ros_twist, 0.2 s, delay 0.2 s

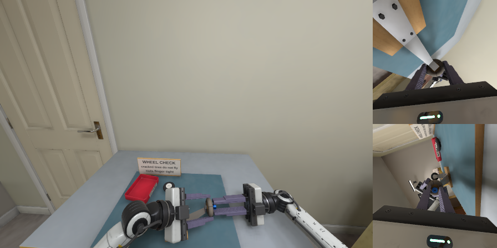R 455 -190 92, 12 99 0, -42 5 -91, 26. L 460 -158 91, 26 -86 -44, 77 -9 63, 58. Base. Camera 161 -18 537, 92 -19 -35, -20 -98 0

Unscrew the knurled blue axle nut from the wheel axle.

right_twist: {linear: {x: -0.002, y: -0.001, z: 0.001}, angular: {x: -0.24, y: -2.05, z: -0.01}}
right_gripper: {position: 0.010}
left_twist: {linear: {x: 0.000, y: 0.000, z: 0.000}, angular: {x: 0.00, y: 0.00, z: 0.00}}
left_gripper: {position: 0.047}
cmd_vel: {linear: {x: 0.000, y: 0.000}, angular: {z: 0.00}}
